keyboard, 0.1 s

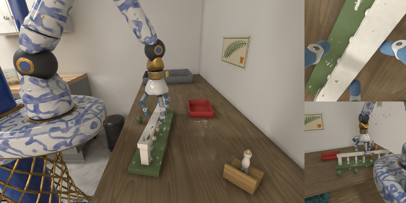R 6 287 567, 0 100 0, 97 0 -23, 76, tips 0 -46 146, 40 23 146, -39 23 146. Base. Camera 391, -2 38 93, 100 6 0

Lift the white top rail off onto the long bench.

> x2 thumb 0 5 0 index -4 -2 0 middle 4 -2 0
